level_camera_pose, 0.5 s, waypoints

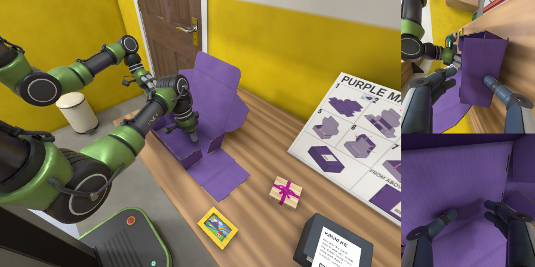R -70 521 519, -8 90 43, -55 -40 73, 49, tips 0 -29 144, 12 37 147, -12 37 147. L -191 428 630, 59 36 -73, -23 93 28, 51, tips 0 39 146, 12 -29 147, -12 -29 147. Base. Camera 1371, -2 71 70, 100 3 0
R483630380492590543445460573049t500500500i500500500m500500500 L452607408559536427477593528051t500500500i500500500m500500500 B500500500

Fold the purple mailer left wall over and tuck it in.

R484622378484587547456451576096t500457497i500503500m500503500 L441621419561528426482596521034t500490500i500511500m500511500 B500500499
